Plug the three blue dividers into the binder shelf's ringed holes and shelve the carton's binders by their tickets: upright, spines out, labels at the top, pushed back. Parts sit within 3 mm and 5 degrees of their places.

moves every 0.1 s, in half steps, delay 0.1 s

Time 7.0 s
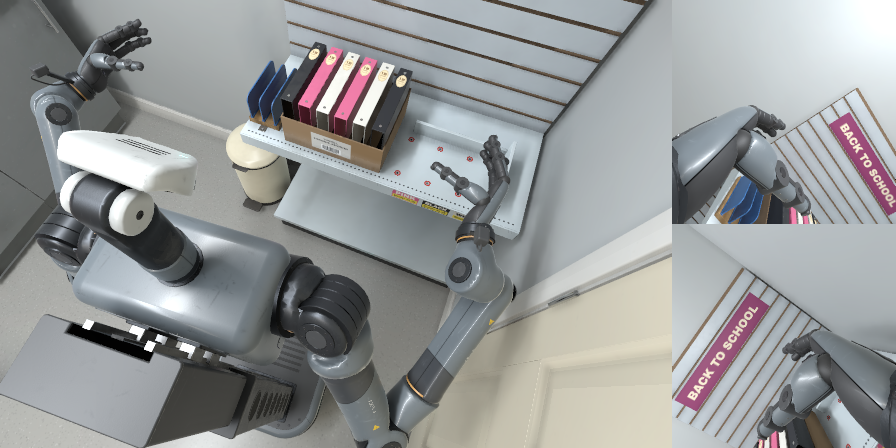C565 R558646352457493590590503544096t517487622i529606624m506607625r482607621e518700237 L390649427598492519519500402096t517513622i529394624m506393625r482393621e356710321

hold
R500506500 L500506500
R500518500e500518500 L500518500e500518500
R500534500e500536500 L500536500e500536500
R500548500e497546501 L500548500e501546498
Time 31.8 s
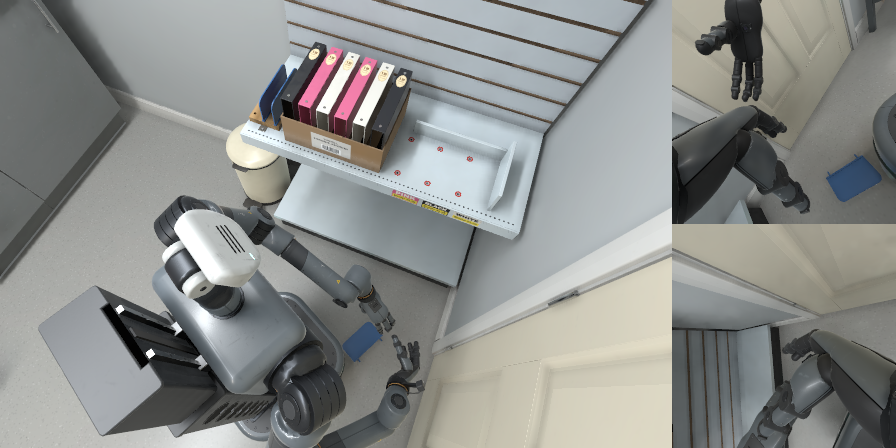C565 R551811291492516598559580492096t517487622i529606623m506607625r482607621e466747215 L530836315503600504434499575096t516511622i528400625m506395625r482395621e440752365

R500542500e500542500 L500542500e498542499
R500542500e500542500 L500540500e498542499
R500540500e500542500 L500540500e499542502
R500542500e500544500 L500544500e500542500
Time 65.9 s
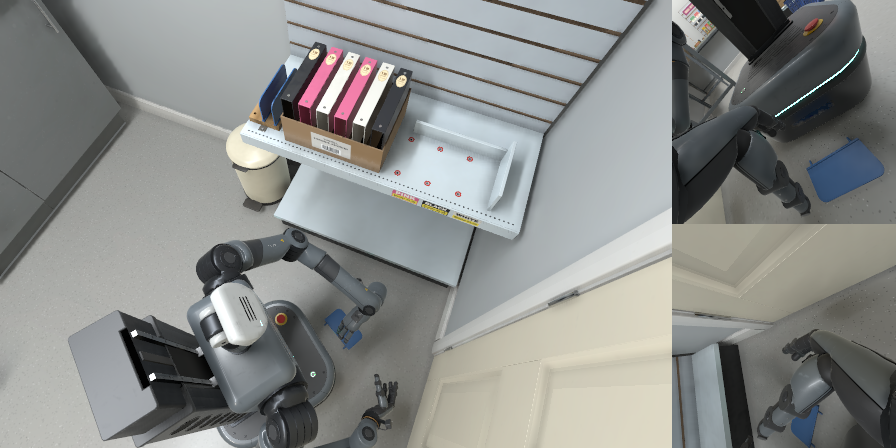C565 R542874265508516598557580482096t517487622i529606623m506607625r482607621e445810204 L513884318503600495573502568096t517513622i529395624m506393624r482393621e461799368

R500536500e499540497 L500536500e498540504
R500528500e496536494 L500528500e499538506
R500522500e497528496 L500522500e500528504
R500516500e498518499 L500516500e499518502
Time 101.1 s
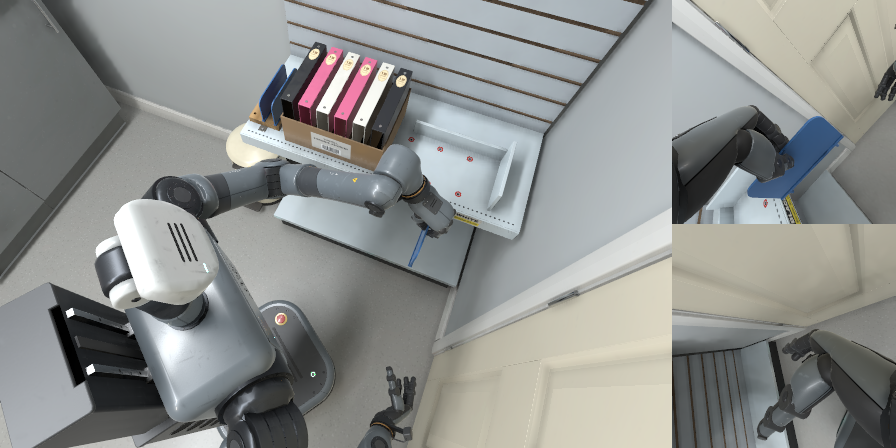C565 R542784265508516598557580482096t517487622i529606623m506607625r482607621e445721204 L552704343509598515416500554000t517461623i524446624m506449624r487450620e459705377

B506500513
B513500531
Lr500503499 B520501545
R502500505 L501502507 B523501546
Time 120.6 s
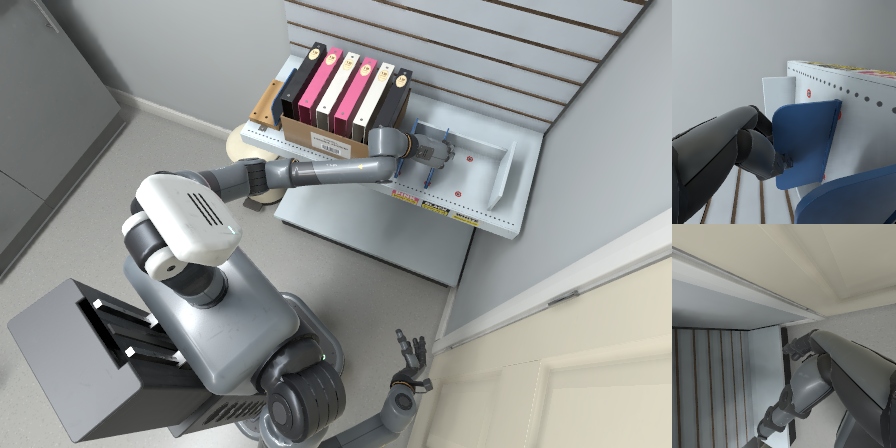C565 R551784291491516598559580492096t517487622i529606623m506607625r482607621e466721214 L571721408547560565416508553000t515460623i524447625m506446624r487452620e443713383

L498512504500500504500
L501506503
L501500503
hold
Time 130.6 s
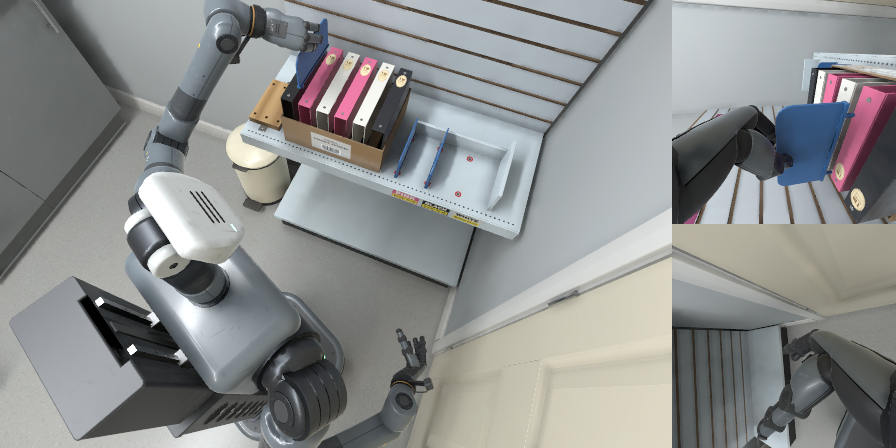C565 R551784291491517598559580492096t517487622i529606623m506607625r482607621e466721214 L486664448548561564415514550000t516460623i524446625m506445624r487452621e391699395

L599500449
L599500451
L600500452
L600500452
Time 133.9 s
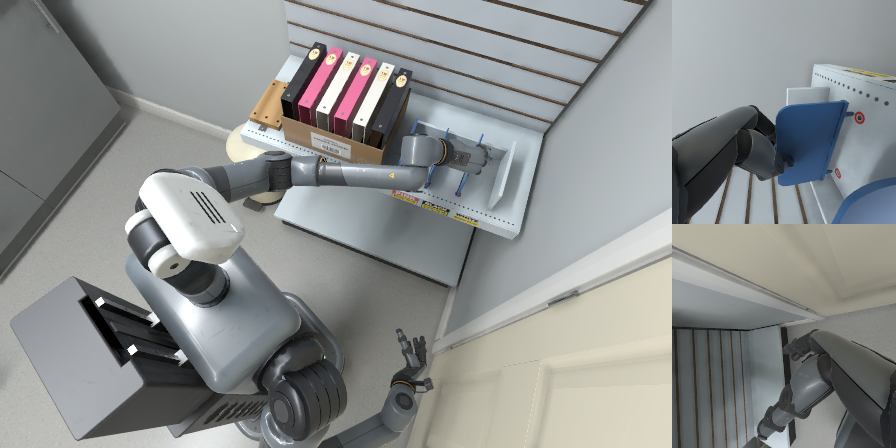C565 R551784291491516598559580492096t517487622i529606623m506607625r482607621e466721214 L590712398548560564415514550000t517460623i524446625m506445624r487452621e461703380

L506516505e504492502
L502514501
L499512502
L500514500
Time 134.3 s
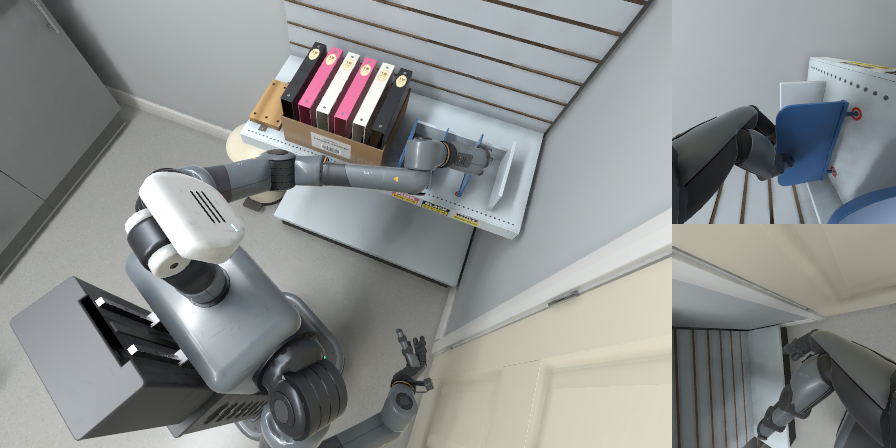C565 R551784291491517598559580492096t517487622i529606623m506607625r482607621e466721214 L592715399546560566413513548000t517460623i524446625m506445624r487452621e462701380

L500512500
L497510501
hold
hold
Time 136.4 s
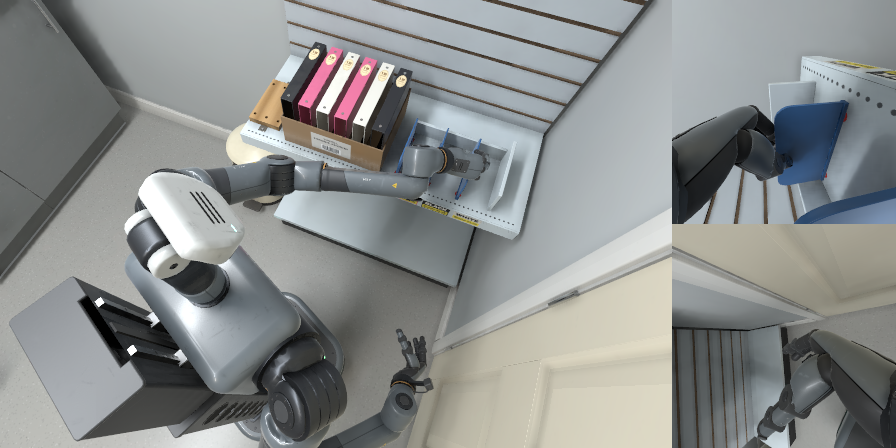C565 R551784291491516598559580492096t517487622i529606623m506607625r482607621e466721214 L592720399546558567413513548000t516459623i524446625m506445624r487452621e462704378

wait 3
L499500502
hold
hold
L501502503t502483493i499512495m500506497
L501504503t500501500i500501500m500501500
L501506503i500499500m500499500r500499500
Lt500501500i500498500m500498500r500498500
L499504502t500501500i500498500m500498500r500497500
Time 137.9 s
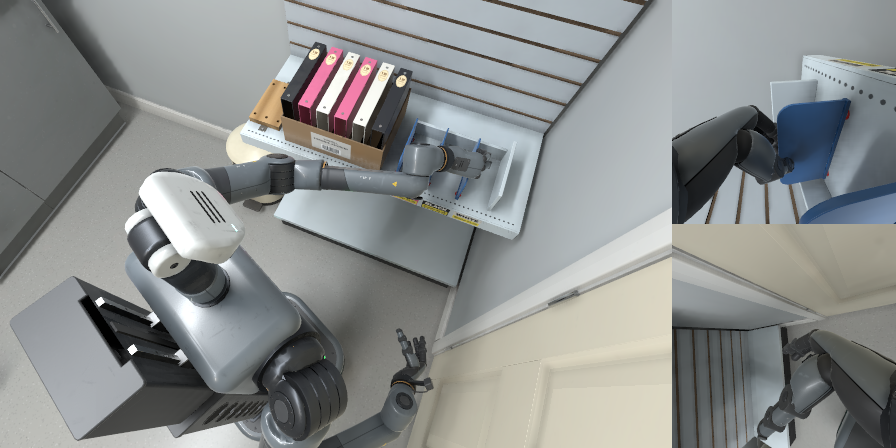C565 R551784291491516598559580492096t517487622i529606623m506607625r482607621e466721214 L592718400546558567413513548012t516467623i525439625m506437625r487443621e462703379

L472430520489500508500m500490500r499489500
L450430533479500514500t500507500r499490500
L430436545473500518500
L422440553470500520500t500501500
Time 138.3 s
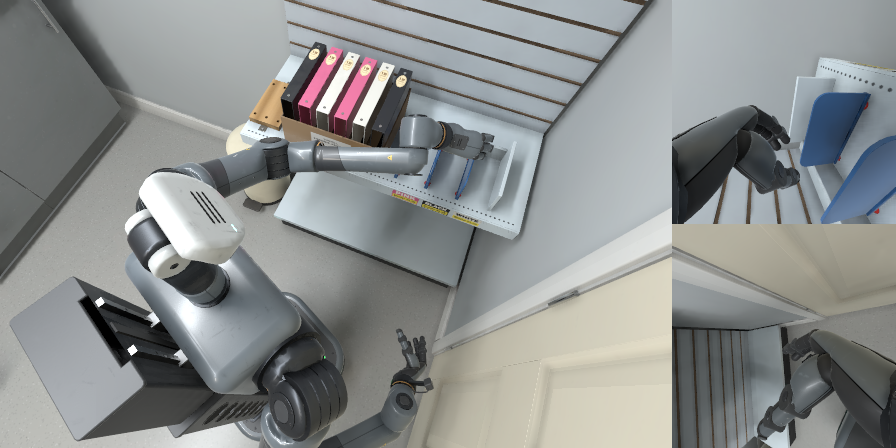C565 R551784291491516598559580492096t517487622i529606623m506607625r482607621e466721214 L584704405541568561412511546040t517481624i526425625m506425625r485427621e459697386

L420440552469502522500
L420440552469502522500
L422442553469500522500
L422440553469500522500
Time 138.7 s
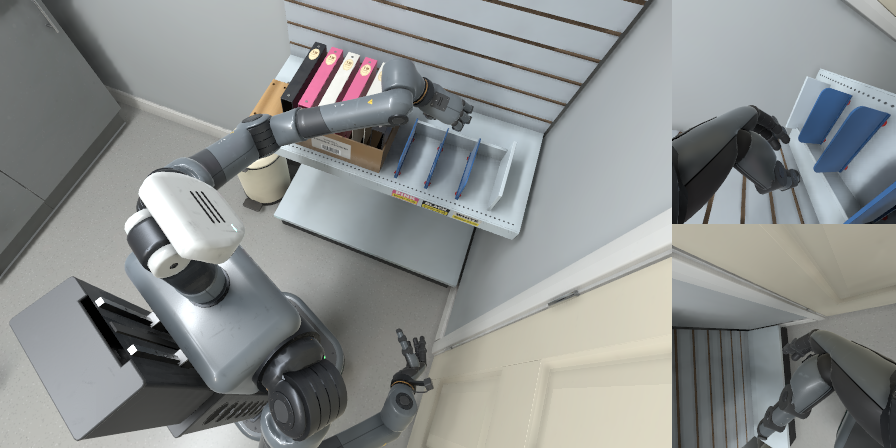C565 R551784291491516598559580492096t517487622i529606623m506607625r482607621e466721214 L566693415529585543411507545041t517482624i526424625m506425625r485424621e452689396

L421440554469500522500
L421442554469500522500
L422446553469500522500
L426466550470500520500
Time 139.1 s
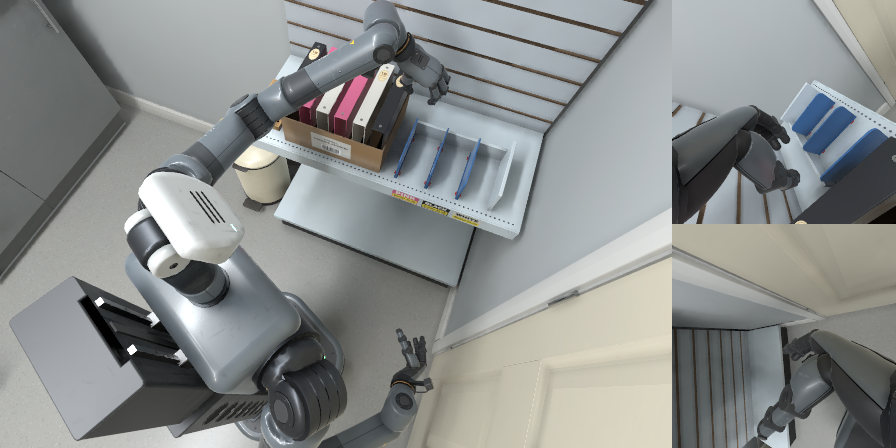C565 R551784291491516598559580492096t517487622i529606623m506607625r482607621e466721214 L549681426515596523411503545041t517482624i526424625m506424625r485424621e448678402

L435492544473498518500
L461520528485498512500
L486536511495500506500
L499532502
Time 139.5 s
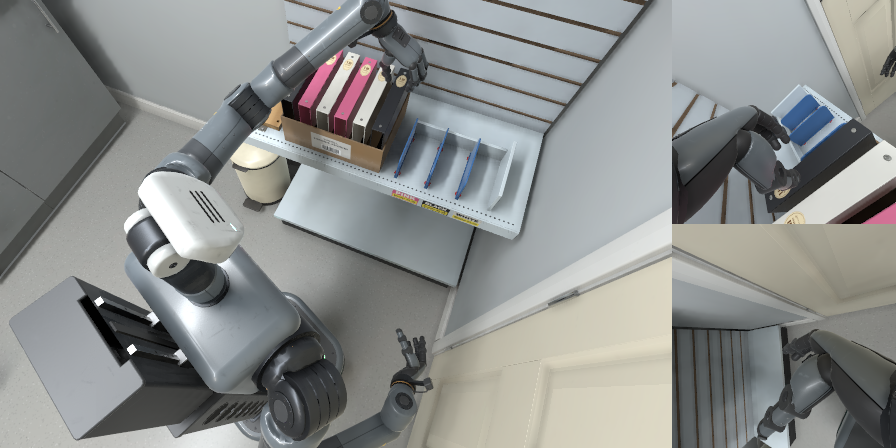C565 R551784291491517598559580492096t517487622i529606623m506607625r482607621e466721214 L538681433504600508410500544041t517482624i526424625m506424625r485424621e447673404

L501518498
L501506498
hold
hold
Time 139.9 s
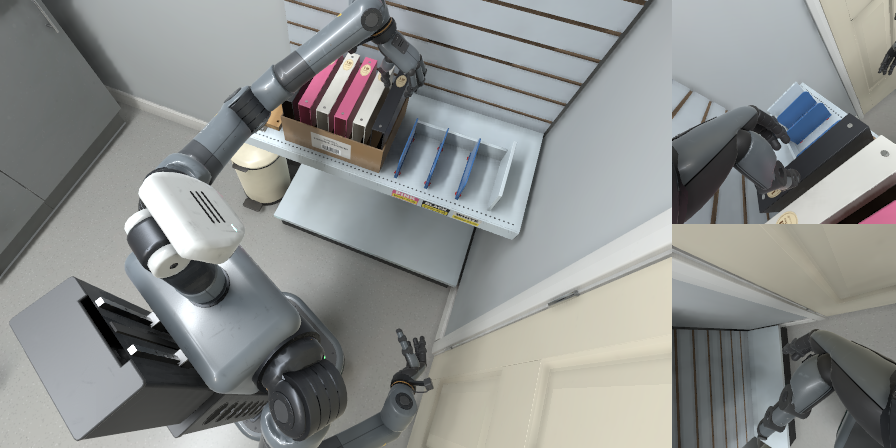C565 R551784291491516598559580492096t517487622i529606623m506607625r482607621e466721214 L538684433504600508410500544041t517482624i526424625m506424625r485424621e446675404

hold
hold
hold
L501500498
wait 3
L497518501
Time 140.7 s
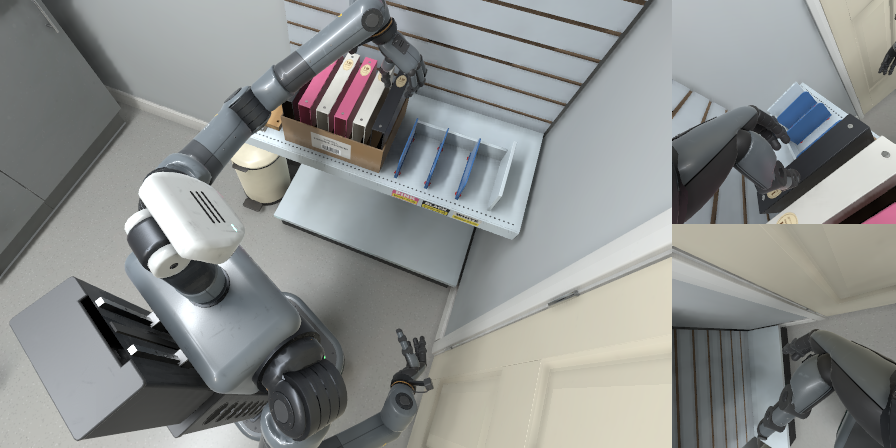C565 R551784291491516598559580492096t517487622i529606623m506607625r482607621e466721214 L538684432504600508410500544041t517482624i526424625m506424625r485424621e446675404

L495538502
L495548502
L497544501
L501538498
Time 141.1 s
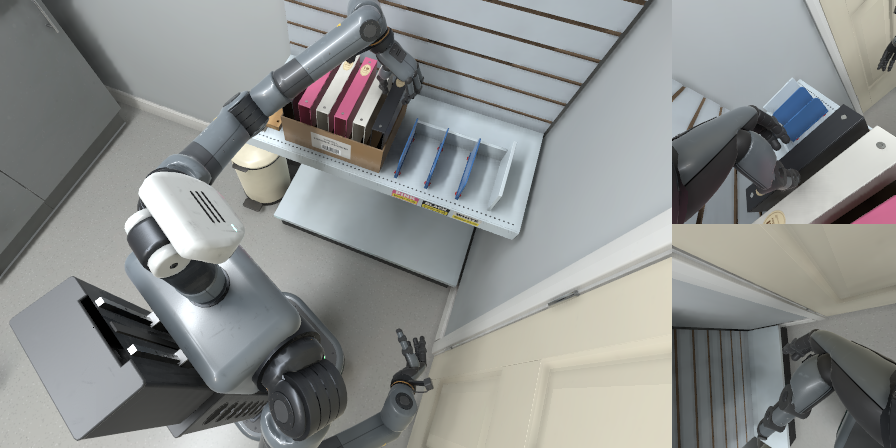C565 R551784291491517598559580492096t517487622i529606623m506607625r482607621e466721214 L537692433504600508410500544041t517482624i526424625m506424625r485424621e444679404

L501530498
L501516498
hold
L500504500498500499500
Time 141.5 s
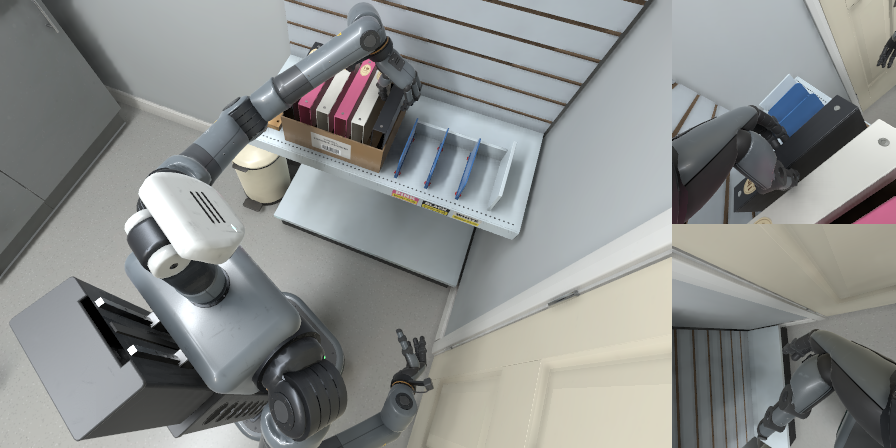C565 R551784291491516598559580492096t517487622i529606623m506607625r482607621e466721214 L537696432504600508410500544041t516482624i526424625m506424625r485424621e443682403

Lt501500500
L499502502
Lt501499500i500502500m500503500r500502500
Li499508500m500508500r501508500
Lt500496500i500501500m500501500r501506500
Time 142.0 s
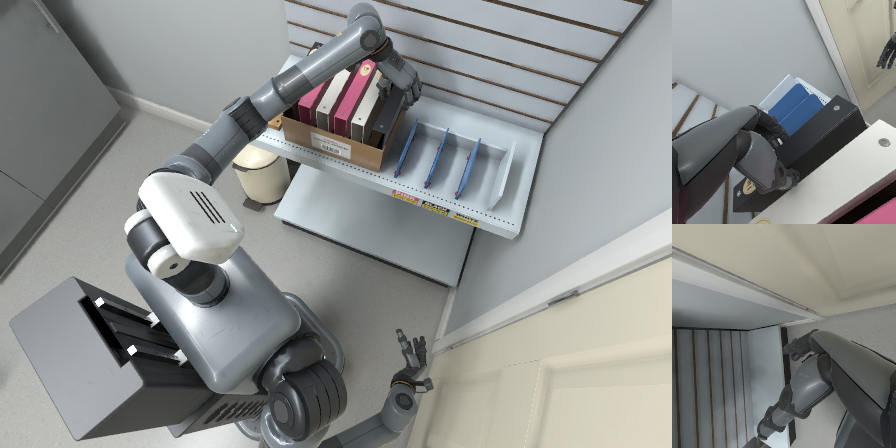C565 R551784291491516598559580492096t517487622i529606623m506607625r482607621e466721214 L537697432504600508410500544040t517481624i526425625m506425625r485424621e443682403

Lt501485497i500505499m500501499
Lt502472492i499510497m500503498
Lt504464487i499517495m500508497
L503496499t504467488i499517495r500506499
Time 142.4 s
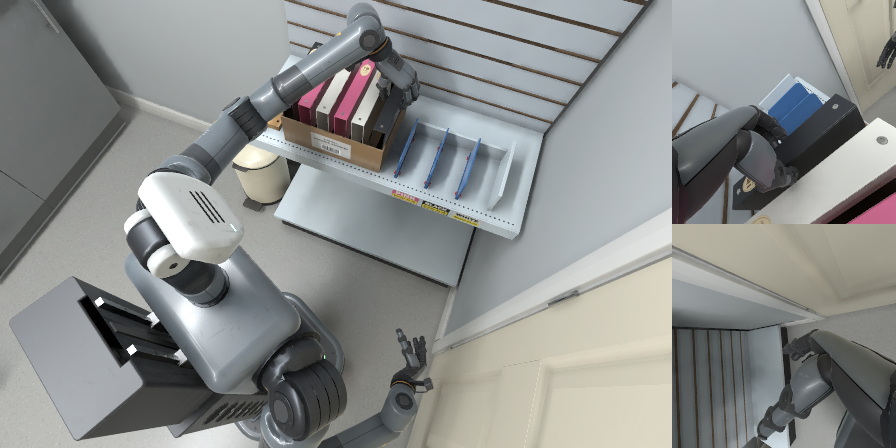C565 R551784291491516598559580492096t517487622i529606623m506607625r482607621e466721214 L537697433504600507410500544032t517476623i526428624m506428624r485430621e443682403

L503478499t504466487i498521494m500511497
L501454498
L500422500
L498398499503500499500m500510497r500506498e516442508
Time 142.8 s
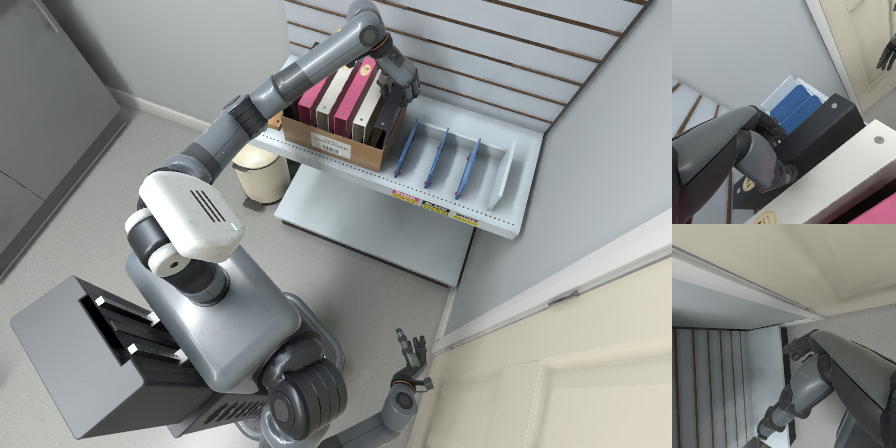C565 R551784291491517598559580492096t517487622i529606623m506607625r482607621e466721214 L537693433504600507410500544030t516475623i526429624m506429624r485430621e444680404

L501388494506500496500e512438508
L503394486514500494500e509452504
L511418474523500489500e501478503
L514442467531500487500
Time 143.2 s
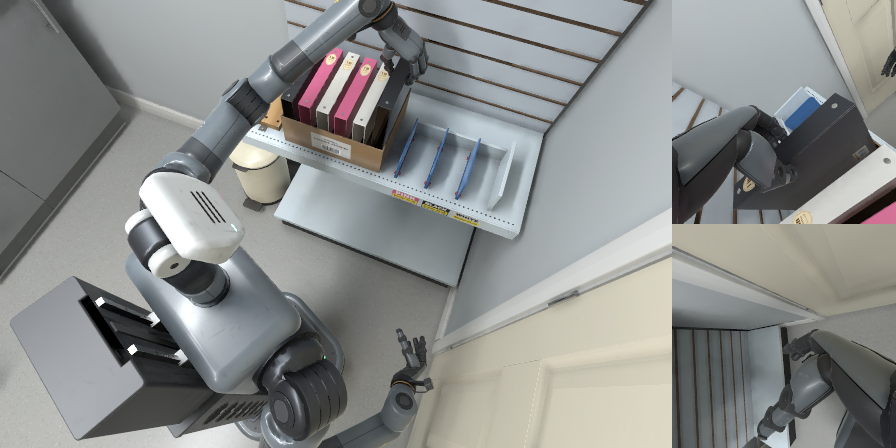C565 R551784291491517598559580492096t517487622i529606623m506607625r482607621e466721214 L537671431506599513410500544030t516475623i526429624m506429624r485430621e446669405

L516462463534500486500
L516466463534500486500
L517470462534500486500
L517472462534500486500
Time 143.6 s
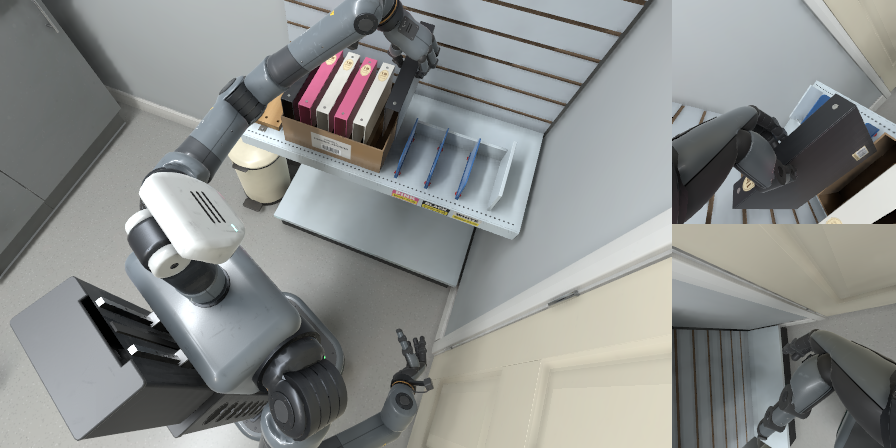C565 R551784291491516598559580492096t517487622i529606623m506607625r482607621e466721214 L541661425516592536410498544030t516476623i526429624m506429624r485430620e444669406

L519476462535500484500
L521482463535500484500
L522488462536500487500
L524494461536500487500
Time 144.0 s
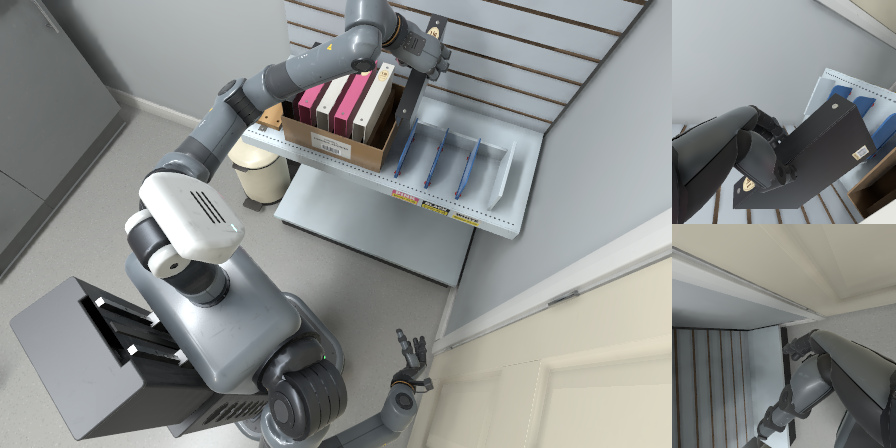C565 R551784291491516598559580492096t517487622i529606623m506607625r482607621e466721214 L546655418525577558410497543030t516476623i526429624m506429624r485430620e443671406

L527500460534500486500
L529506461534500486500
L529512461537500485500
L531518460537500485500
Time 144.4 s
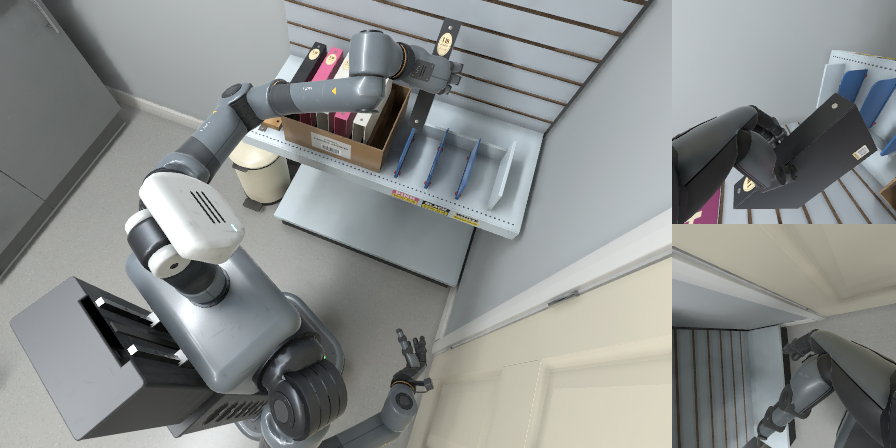C565 R551784291491517598559580492096t517487622i529606623m506607625r482607621e466721214 L551654410532557576409496542030t516476623i526429624m506429624r485430620e444674405

L534524459536500487500
L537528458536500487500
L537532458537502485500
L536536460535502484500
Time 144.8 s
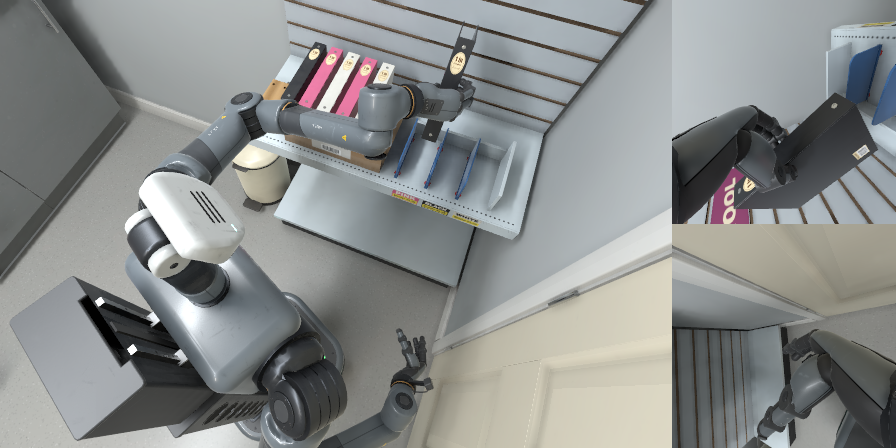C565 R551784291491517598559580492096t517487622i529606623m506607625r482607621e466721214 L559658401537532587409495540030t516476623i526429624m506429624r485430620e447679402

L537542458535500484500
L536550455536500487500
L530572454533500488500
L522590457528500489500e508542475
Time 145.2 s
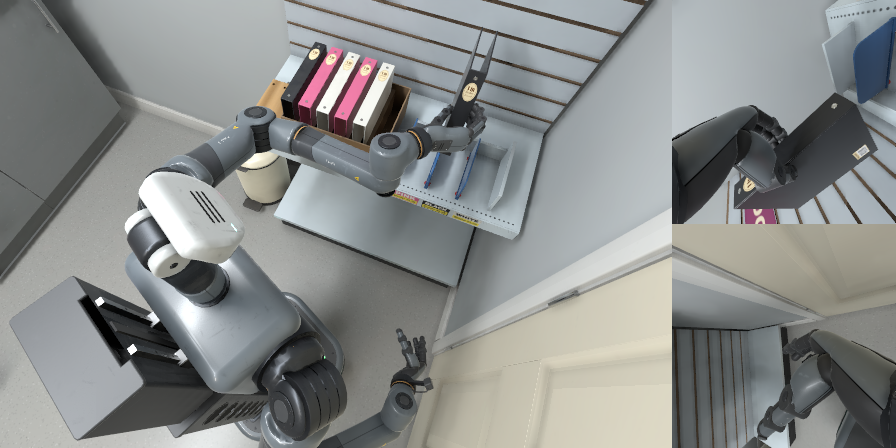C565 R551784291491517598559580492096t517487622i529606623m506607625r482607621e466721214 L567667392539505592408495539030t516476623i526429624m506429624r485430620e452686398

L513600466520500492500e503540477
L505598476512500495500e497540479
L501598485506500496500e493538483
L499590493
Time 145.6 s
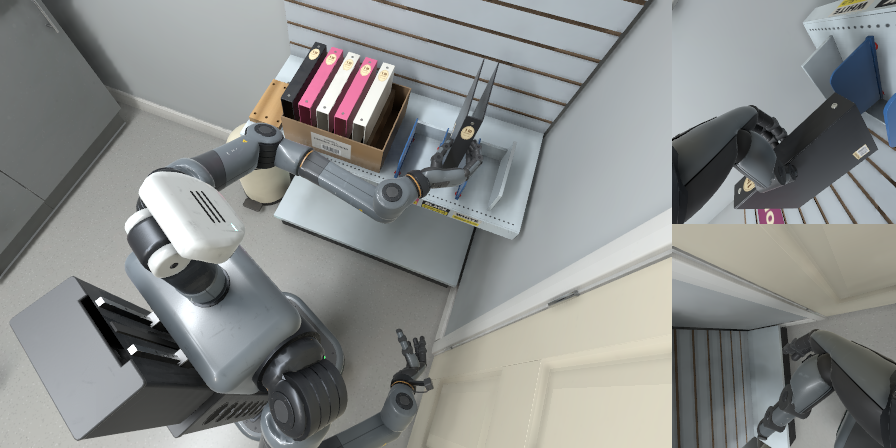C565 R551784291491517598559580492096t517487622i529606623m506607625r482607621e466721214 L570687385539489592408495538030t516476623i526429624m506429624r485430620e453695392

L498574499502500501500
L497556501
L500534500
L500516500t505466487
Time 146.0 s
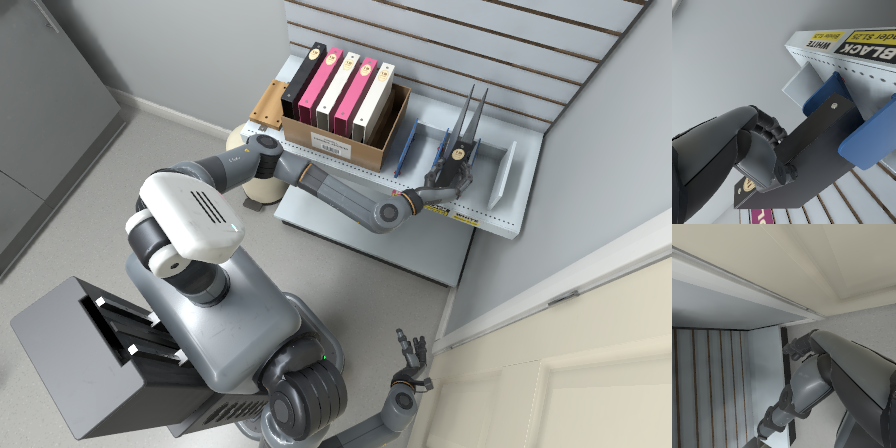C565 R551784291491517598559580492096t517487622i529606623m506607625r482607621e466721214 L570703384539488591408495538030t516476623i526429624m506429624r485430620e451701389

L500504500
hold
hold
hold
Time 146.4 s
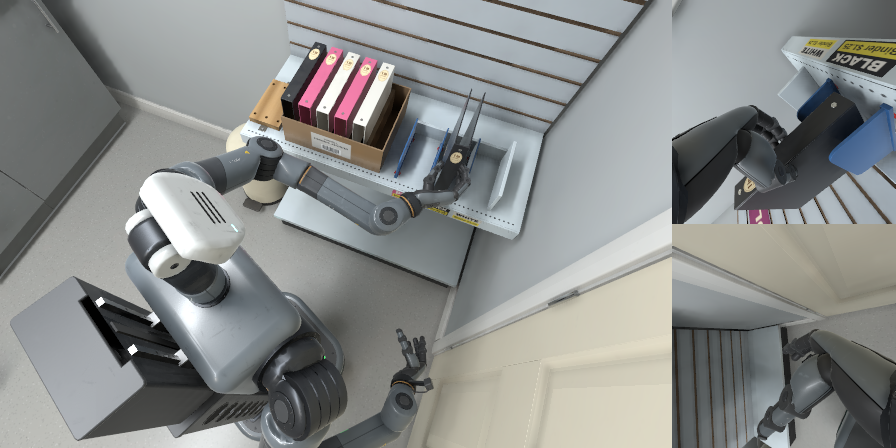C565 R551784291491516598559580492096t517487622i529606623m506607625r482607621e466721214 L570706384539488591408495538030t517476623i526429624m506430624r485431620e451702389

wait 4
L498496499
hold
hold
L499500502
L499502502
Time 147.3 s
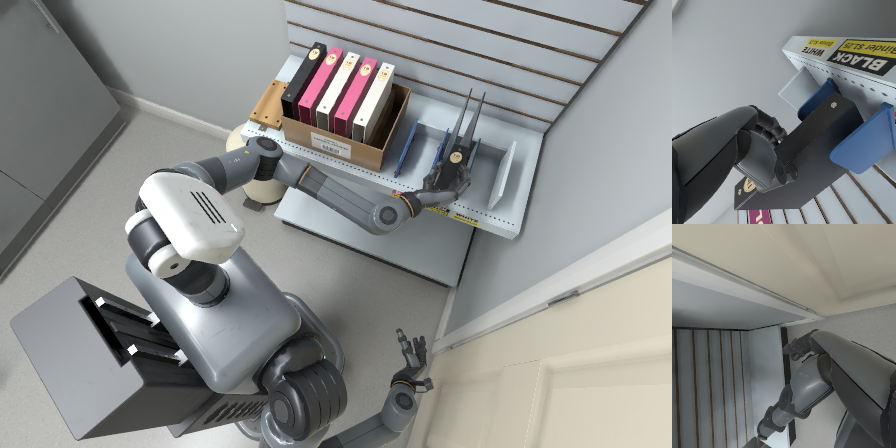C565 R551784291491516598559580492096t517487622i529606623m506607625r482607621e466721214 L570705384539488591408495538030t517476623i526429624m506430624r485431620e451702389

L496508509500504500500
L492516516500506500500
L492518521500506500500
L497518519
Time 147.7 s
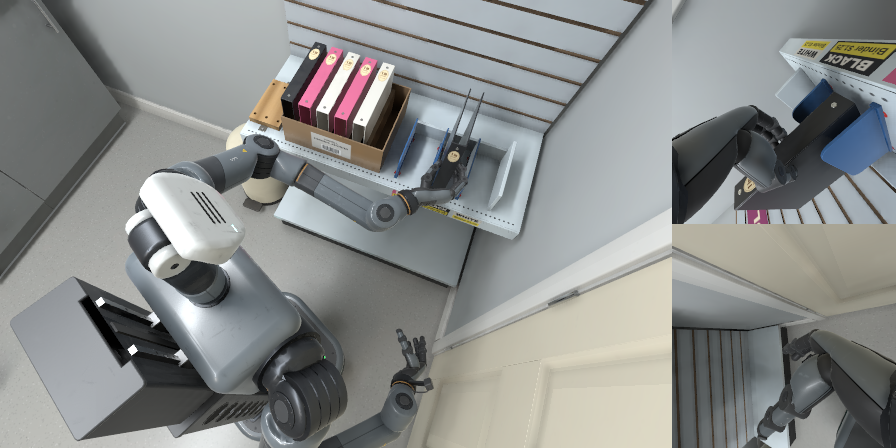C565 R551784291491516598559580492096t517487622i529606623m506607625r482607621e466721214 L569708386541488590409495541030t517476623i526429624m506430624r485431620e449702390

L501514512
L501510503
hold
L500502500
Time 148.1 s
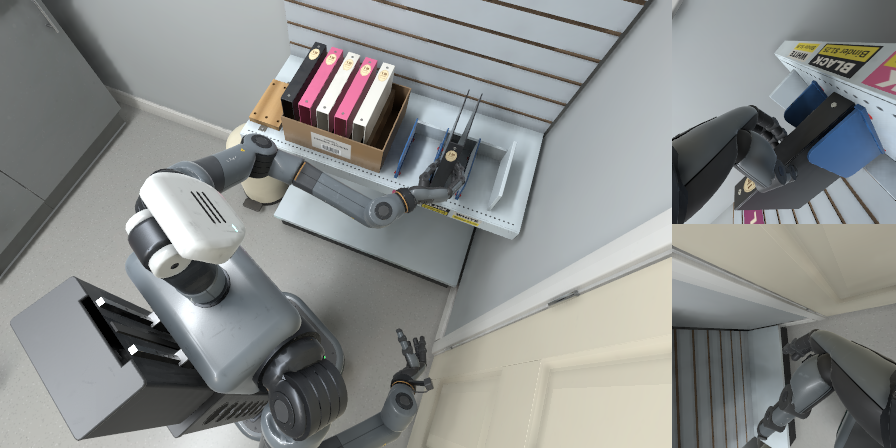C565 R551784291491516598559580492096t517487622i529606623m506607625r482607621e466721214 L569710388542488590409495542030t517476623i526429624m506430624r485431620e448702391

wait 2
Lt503473492i499515496m500507498r500504499
Lt501491498i500505499m500503499r500501500
Lt500501500i500499500m500499500r500499500
Lt500501500
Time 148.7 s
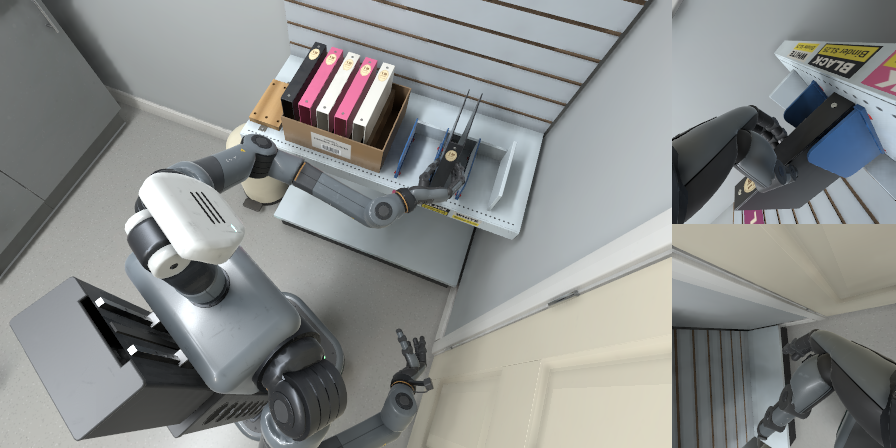C565 R551784291491516598559580492096t517487622i529606623m506607625r482607621e466721214 L570711388542488590409495542032t517477623i526429624m506429624r485430621e448702391

Lt500501500i500498500m500498500r500498500
Lt500501500i500498500m500497500r500497500
Lt500503499i500496500m500496500r500496500
hold
L497498496t500504500i500498500m500499500
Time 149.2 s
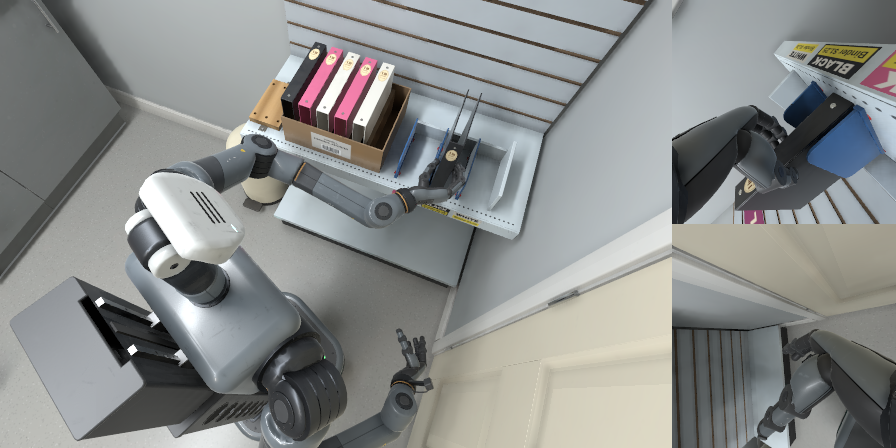C565 R551784291491516598559580492096t517487622i529606623m506607625r482607621e466721214 L570711388542488590409495542038t517479623i526425624m506426624r485427621e448702391

L492496480i500501500r500499500
L482488464499500502500t500501501e498500499
L472468453492500503500e495500502
L463442453485498504500r500499500e493498505
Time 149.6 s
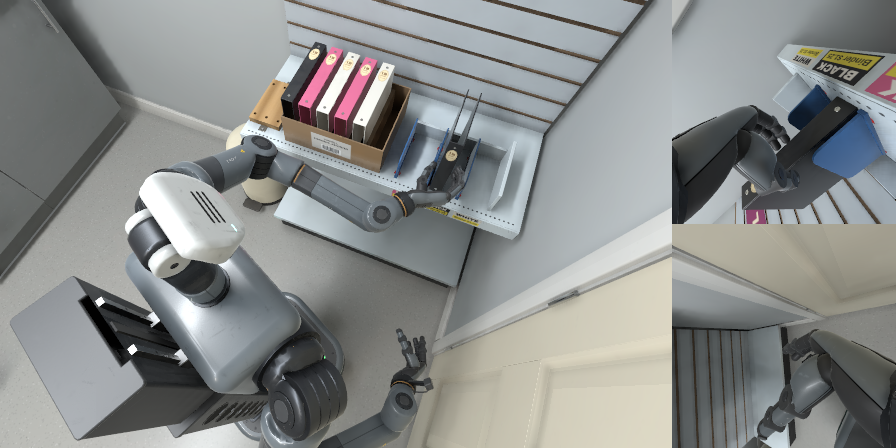C565 R551784291491517598559580492096t517487622i529606623m506607625r482607621e466721214 L568710384542489590409494542042t516483623i526424624m506425624r485425621e447702391

L462420469475496505500e493494510
L462404492467494508500e495484513
L462404510463494511500
L461414519465496512500
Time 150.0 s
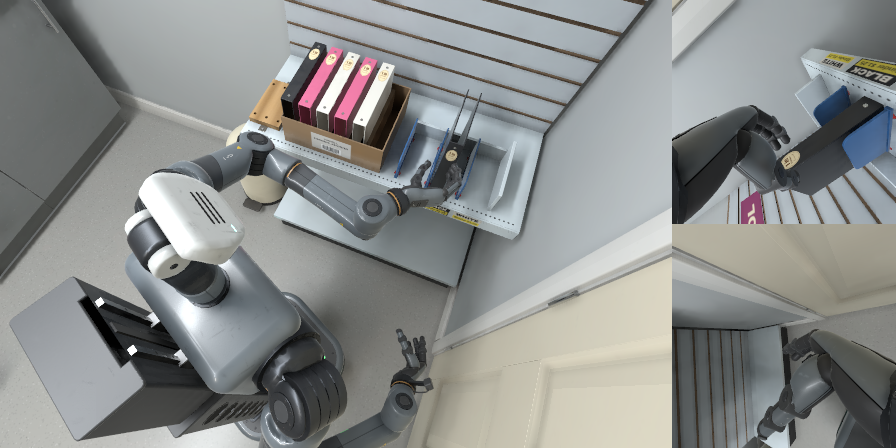C565 R551784291491516598559580492096t517487622i529606623m506607625r482607621e466721214 L560695378541506591409498541042t516483624i526425624m506425624r485424621e446701393

L463428529465498512500
L463438537464498513500
L463446546464498513500
L463452551464498513500
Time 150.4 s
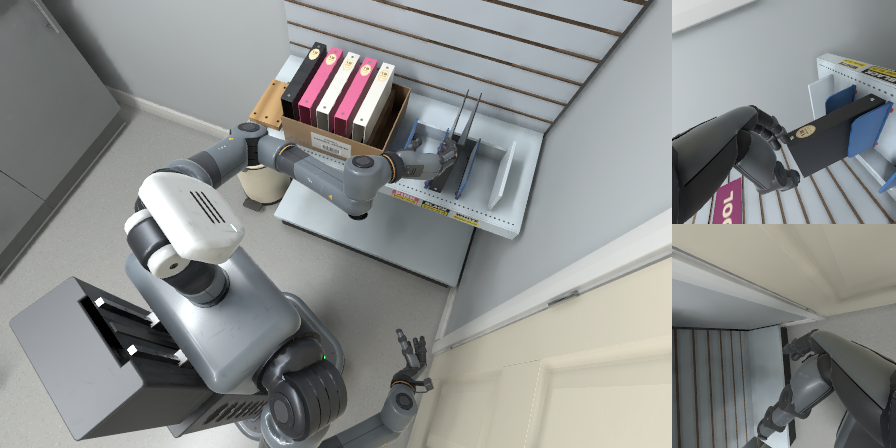C565 R551784291491516598559580492096t517487622i529606623m506607625r482607621e466721214 L551680384537534587408499540042t516483624i526425624m506425624r485424621e444696397

L463458555463498515500
L465462556463500515500
L466470559466500514500
L467476562466500514500
